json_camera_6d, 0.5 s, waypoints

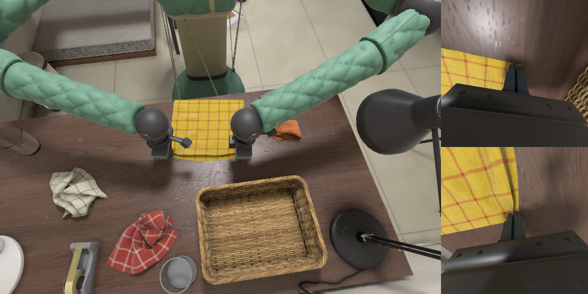R -179 21 784, 2 39 92, -3 92 -39, 2. L 72 22 780, 1 39 92, -3 92 -39, 2. Base. Camera 740, -1 -40 -92
{"right": {"position": [-0.179, 0.021, 0.784], "rotation": [1.000, 0.017, -0.024, -0.025, 0.919, -0.392], "gripper": 0.002}, "left": {"position": [0.072, 0.022, 0.780], "rotation": [1.000, 0.020, -0.022, -0.027, 0.921, -0.389], "gripper": 0.002}, "base": [0.000, 0.000, 0.000]}

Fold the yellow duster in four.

{"right": {"position": [-0.179, 0.033, 0.772], "rotation": [1.000, 0.017, -0.025, -0.025, 0.914, -0.404], "gripper": 0.000}, "left": {"position": [0.072, 0.034, 0.768], "rotation": [1.000, 0.011, -0.021, -0.019, 0.914, -0.404], "gripper": 0.001}, "base": [0.000, 0.000, 0.000]}
